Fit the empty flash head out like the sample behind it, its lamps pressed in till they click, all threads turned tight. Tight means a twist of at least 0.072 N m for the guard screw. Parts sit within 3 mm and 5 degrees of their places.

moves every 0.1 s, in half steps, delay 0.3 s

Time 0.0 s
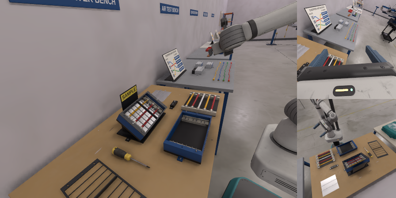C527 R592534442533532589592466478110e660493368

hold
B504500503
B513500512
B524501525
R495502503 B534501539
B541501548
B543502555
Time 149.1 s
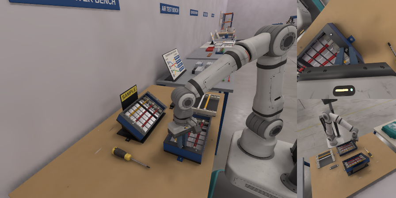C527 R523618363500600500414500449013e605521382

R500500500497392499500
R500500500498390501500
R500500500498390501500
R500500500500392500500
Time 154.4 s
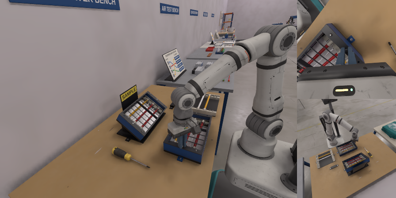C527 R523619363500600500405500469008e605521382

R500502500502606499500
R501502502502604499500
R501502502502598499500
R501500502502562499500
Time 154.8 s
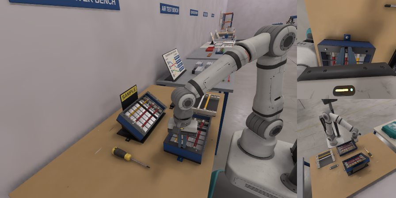C527 R523619363500600500411500545008e605521382

R501500502502522499500
hold
hold
R501500502500500500514
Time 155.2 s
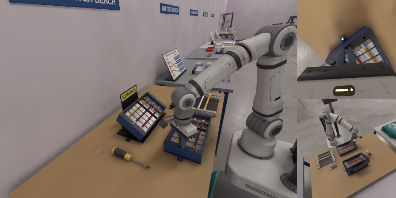C527 R523619363500600500456500590008e605521382

hold
hold
hold
hold
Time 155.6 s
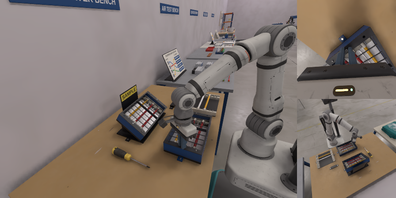C527 R523619363500600500458500591015e605521382

hold
R500470500
R504438500500500500528
R524418504
R540414510
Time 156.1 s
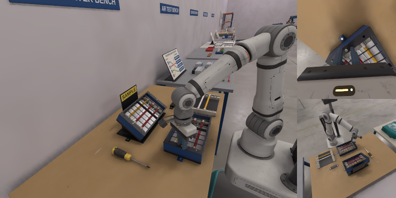C527 R523618363500600500458500591022e605521382

R550416512
R551426514
R542442509
R529460506
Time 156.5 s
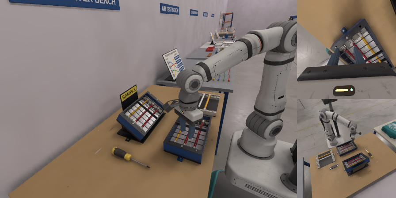C527 R529600365499600500458500591044e615518385

R515480504
hold
hold
hold
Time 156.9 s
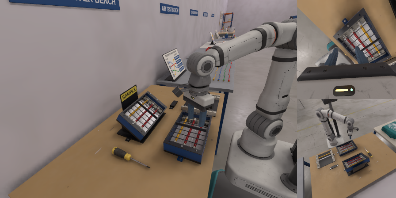C527 R537589366499600500458500591050e627517388

hold
hold
hold
hold
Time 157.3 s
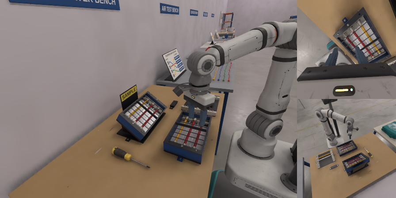C527 R538589367500600500458500591050e628517388

hold
hold
hold
hold
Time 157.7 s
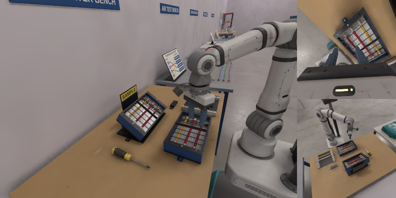C527 R538589367500600500458500591050e627517388

hold
hold
hold
hold
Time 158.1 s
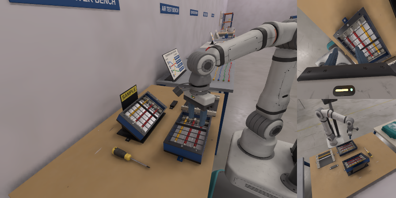C527 R538589367500600500458500591050e627517388

done
